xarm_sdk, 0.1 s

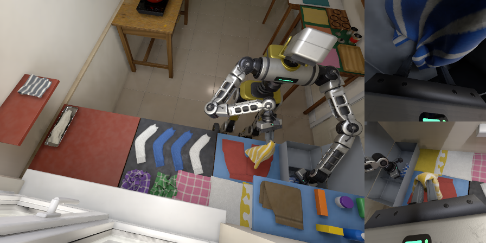R 434 -56 1106, 68 28 -68, 38 -93 -1, 10. L 547 242 802, 0 0 -100, -79 -61 0, 58. Base. Camera 807 -481 1980, -43 -5 -90, -14 99 2
right.set_servo_cartesian([434.3, -55.7, 1106.4, -179.0, -47.3, 21.4])
right.set_gripper_position(75)
left.set_servo_cartesian([547.0, 242.1, 802.1, -180.0, 0.0, -52.3])
left.set_gripper_position(448)
base.move(0.0, 0.0, 0.0)

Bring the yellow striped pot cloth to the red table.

right.set_gripper_position(37)
left.set_servo_cartesian([547.0, 242.4, 802.2, -179.9, 0.0, -52.3])
left.set_gripper_position(371)
